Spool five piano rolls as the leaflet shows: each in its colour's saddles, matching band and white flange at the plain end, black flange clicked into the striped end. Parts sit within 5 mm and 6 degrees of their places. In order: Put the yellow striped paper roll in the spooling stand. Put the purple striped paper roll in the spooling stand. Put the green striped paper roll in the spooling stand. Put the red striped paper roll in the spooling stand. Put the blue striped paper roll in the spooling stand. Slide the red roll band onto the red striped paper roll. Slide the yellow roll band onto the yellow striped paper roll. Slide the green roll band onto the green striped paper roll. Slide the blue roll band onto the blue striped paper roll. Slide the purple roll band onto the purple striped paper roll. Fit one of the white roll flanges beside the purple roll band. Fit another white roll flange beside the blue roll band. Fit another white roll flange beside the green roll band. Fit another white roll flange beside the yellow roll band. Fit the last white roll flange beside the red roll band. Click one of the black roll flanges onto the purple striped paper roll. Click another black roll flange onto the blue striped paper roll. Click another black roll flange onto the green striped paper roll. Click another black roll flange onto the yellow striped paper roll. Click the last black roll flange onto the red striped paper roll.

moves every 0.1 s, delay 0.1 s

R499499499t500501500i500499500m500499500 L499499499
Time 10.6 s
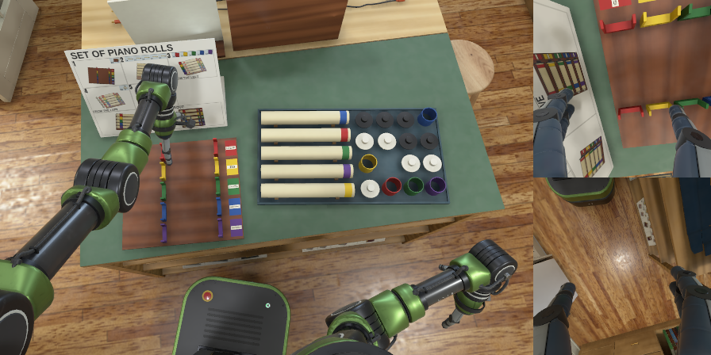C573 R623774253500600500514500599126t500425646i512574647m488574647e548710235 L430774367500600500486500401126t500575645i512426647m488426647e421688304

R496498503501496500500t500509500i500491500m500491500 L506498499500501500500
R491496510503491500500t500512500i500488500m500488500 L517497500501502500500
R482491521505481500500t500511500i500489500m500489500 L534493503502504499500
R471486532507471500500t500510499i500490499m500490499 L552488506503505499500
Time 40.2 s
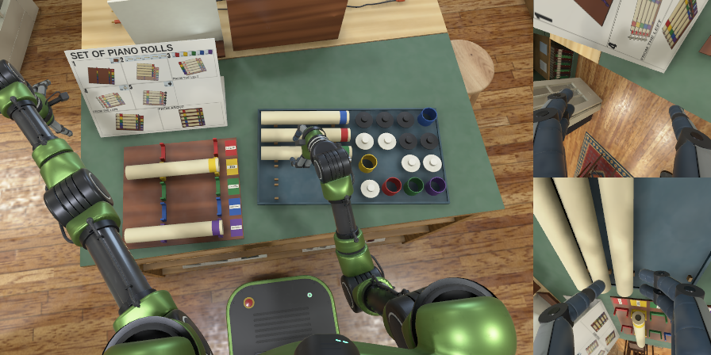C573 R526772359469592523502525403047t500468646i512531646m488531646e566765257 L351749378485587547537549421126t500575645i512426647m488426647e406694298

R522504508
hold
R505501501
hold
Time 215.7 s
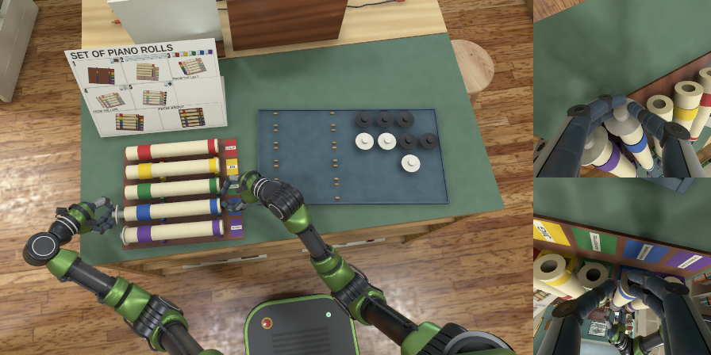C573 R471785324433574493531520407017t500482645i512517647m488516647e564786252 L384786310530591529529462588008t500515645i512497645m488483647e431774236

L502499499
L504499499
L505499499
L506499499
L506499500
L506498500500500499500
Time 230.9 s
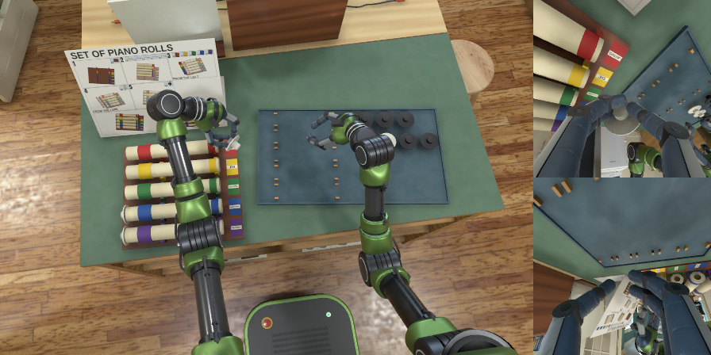C573 R533765368434572522478510403017t500482645i512517647m488516647e580780272 L469763363538591481579479558008t500515645i512497644m488482647e458745285

R422510466497486499500 L410497482494478499500
R423510464497486499500 L411499479495479498500
R424509463497486499500 L412500475496480498500
R425509461497486500500 L413501471497481499500
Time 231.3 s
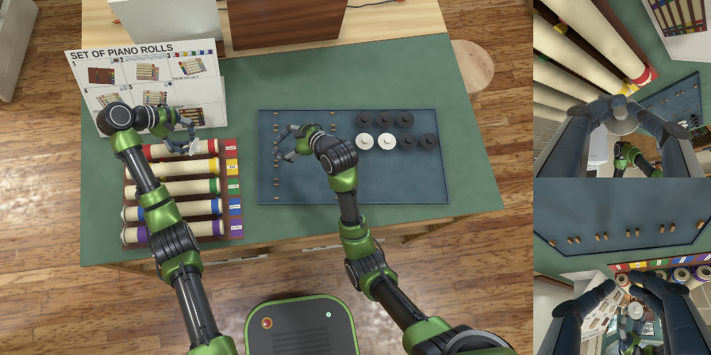C573 R507768357433574510493507400017t500482645i512517647m488516647e571780270 L440762358543589485562483576008t500515645i512497644m488482647e443743280

R427510460497487500500 L414503467497481499500
R435516463498489500500 L417504463497482499500
R445523468498492500500 L419506459498482499500
R463531479499495500500 L421507455498483499500
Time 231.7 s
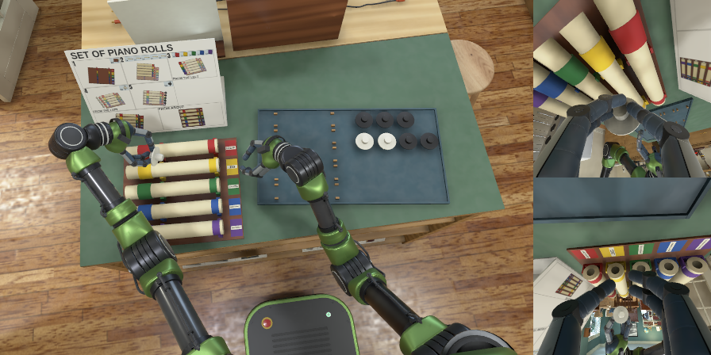C573 R484772345433574498508504400017t500482645i512517647m488516647e562778267 L412763349548587491544485588008t500515645i512497644m488482647e429741272

R478536488499497500500 L425509452498483499500
R487531494 L433509452499485499500
R490521496 L444510456499487499500
R490511497 L465512468500491499500
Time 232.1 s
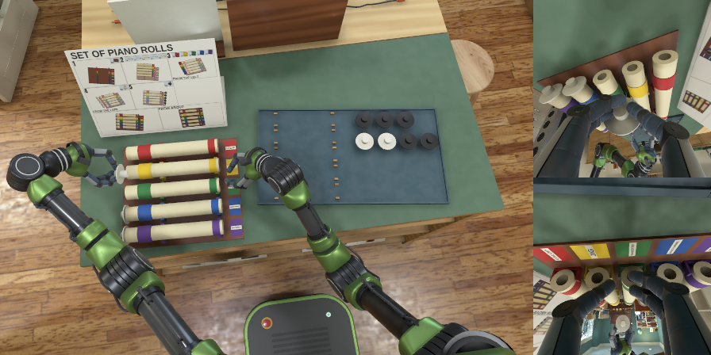C573 R474783340434574493512502401017t500482645i512517647m488516647e559779263 L388766335551586499527486595008t500515645i512497644m488482647e418740262

R491505498 L484514480
R494501499 L496511490
hold
L502502498
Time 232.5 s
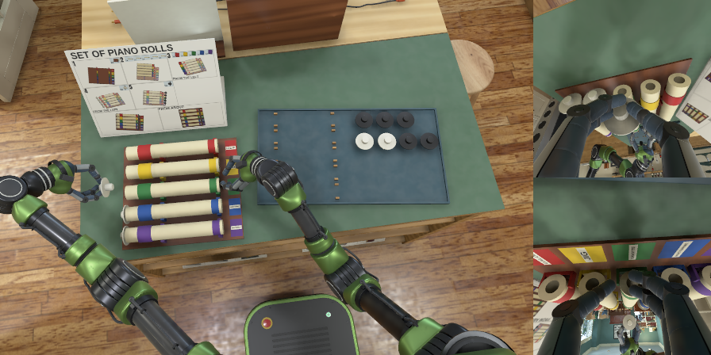C573 R470786339433574493513502401017t500482645i512517647m488516647e559779263 L379771327552586503519485597008t500515645i512497644m488482647e415742257

hold
L502499499
hold
Rm500501500
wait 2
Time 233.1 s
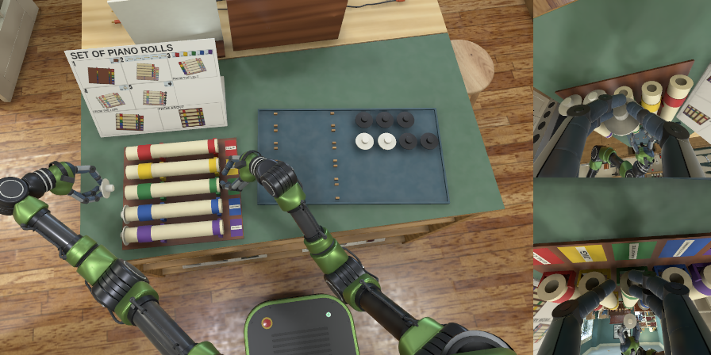C573 R470786339433574493512502401018t500482645i512517647m488517647e558779263 L379771327551586503519486597008t500515645i512497644m488482647e415742256

hold
hold
R502499499 L503498499
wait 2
R502499500
L502499499
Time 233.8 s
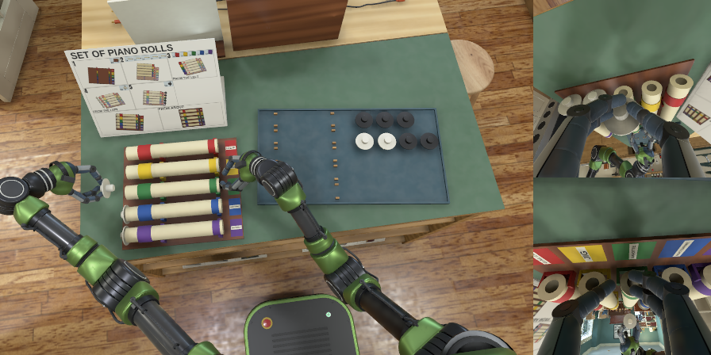C573 R470785339433574493512502401018t500482645i512517647m488517647e558779263 L379771327551586503519486597008t500515645i512497644m488482647e415743256

hold
hold
L503507499499499504500
L504517499499499508500
L505528500498499512500
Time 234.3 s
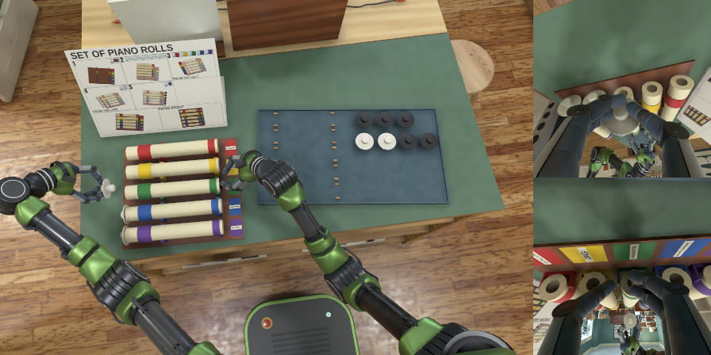C573 R470785340433574493512502401018t500482645i512517647m488517647e558779263 L380774327548587502519487597008t500515645i512497644m488482647e416745256

L505533500498499515500
L506531500499499514500
L506524500499500511500
L507516500500500507500
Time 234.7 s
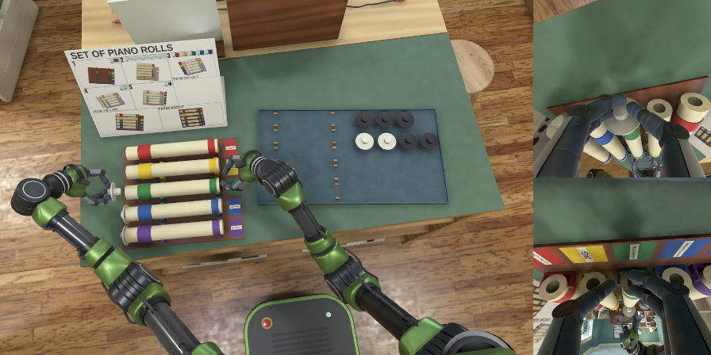C573 R470785340433574493512502401018t500482645i512517647m488517647e558779263 L381783327537593501520491598008t500515645i512497644m488482647e421752256

L508509500
hold
L505501499
hold
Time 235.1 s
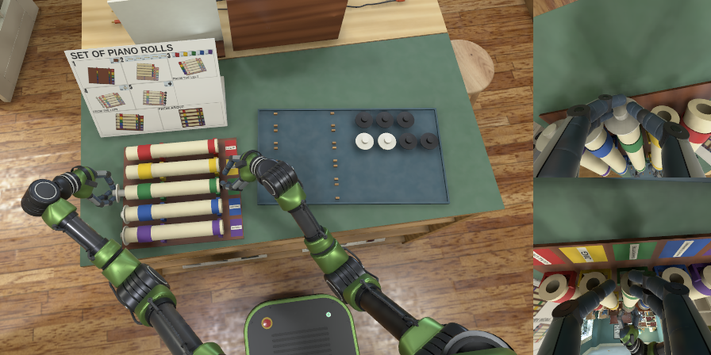C573 R470785340433574493512502401018t500482645i512517647m488517647e558779263 L382786328532595501520492598008t500515645i512497644m488482647e424757255

L502499499
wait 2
L502499499
L504499500
L505499500
L506499500
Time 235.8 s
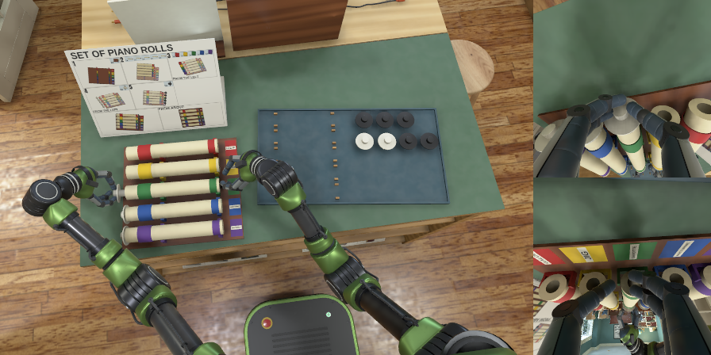C573 R470785340433574493512502401018t500482645i512517647m488517647e558779263 L383787328532595501520492598008t500515645i512497644m488482647e425757255

L506499499
L506499499500500499500
hold
L504499500500500498500
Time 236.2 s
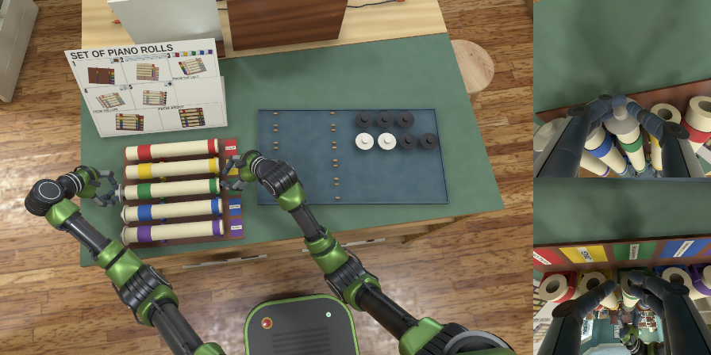C573 R470785340433574493512502401018t500482645i512517647m488517647e558779263 L384787328533595501520492598008t500515645i512497644m488482647e425758255

L503500500500500497500
L502500499500500496500
L502500499500500496500
L502500499500500496500
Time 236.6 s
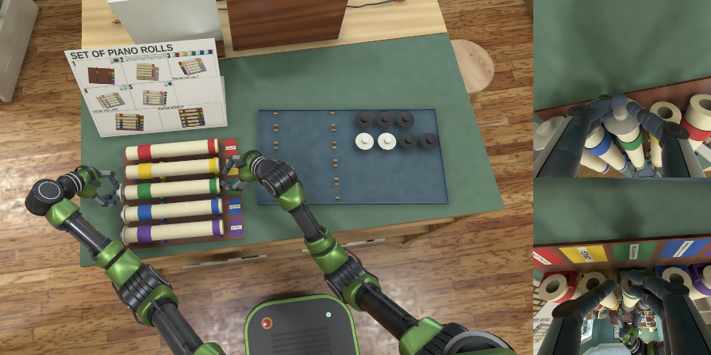C573 R470785340433574493512502401018t500482645i512517647m488517647e558779263 L385787328535594501520491598008t500514645i512497644m488482647e425758255

L503500499501500497500
L502500499501500497500
L503500499501500497500
L503500499500500496500
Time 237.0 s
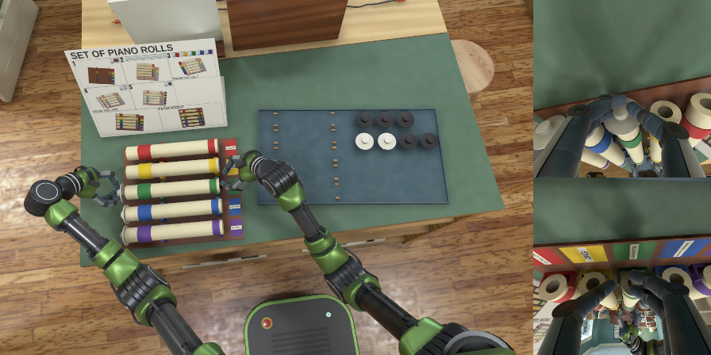C573 R470785340433574493512502401018t500482645i512517647m488517647e558779263 L385787328539592502519490598008t500514645i512497644m488482647e424757255

L504500499500500496500
L504500500500500496500
L504500500501500496500
L504500500501500496500
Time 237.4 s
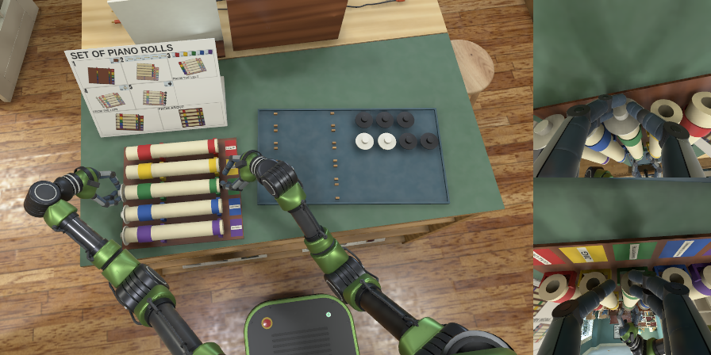C573 R470785340433574493512502401018t500482645i512517647m488517647e558779263 L386788328543590502519489598008t500515645i512497644m488482647e424756255

L505500499
L506499499500500498500
L506499499
L506499500
